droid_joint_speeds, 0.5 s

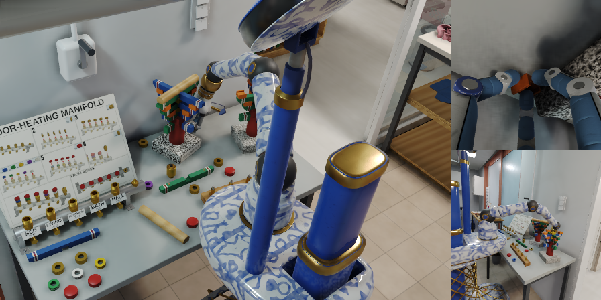R joints 37 67 27 65 -3 54 -132, 632 -139 761, 10 37 -92, -34 89 31, 20, tips 0 -17 146, 14 8 146, -17 11 148. Torso joints 490. Base. Camera -596 801 1964, 56 -52 -64, -62 -78 9

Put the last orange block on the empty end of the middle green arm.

[-0.01, -0.12, -0.13, 0.14, -0.09, -0.12, 0.09, 0.96, 0.000, 0.000, 0.000, 0.000, 0.000, 0.000, 0.004, -0.004, -0.003, 0.000, 0.000, 0.000, 0.000]
